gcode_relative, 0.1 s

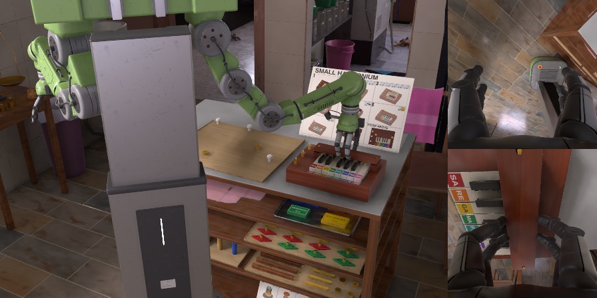R 117 -680 885, 0 0 -100, 76 -65 0, 48, tips 18 -32 146, 18 31 146, -18 32 146, -18 -32 146. L 398 348 1011, 0 0 -100, 0 -100 0, 126, tips 18 74 147, 18 -74 147, -18 -74 147, -18 74 147. Base. Camera -1388 -15 1715, 88 -13 -45, -16 -99 -4

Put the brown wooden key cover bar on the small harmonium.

T1 G91 G1 X0.0 Y0.0 Z0.0 A0.0 B0.0 C0.0 S35.0
T1 M100 (thumb) -0.2 -22.9 6.5
T1 M100 (index) 0.0 30.2 10.4
T1 M100 (middle) 0.0 30.3 10.5
T1 M100 (ring) 0.0 -31.0 10.7
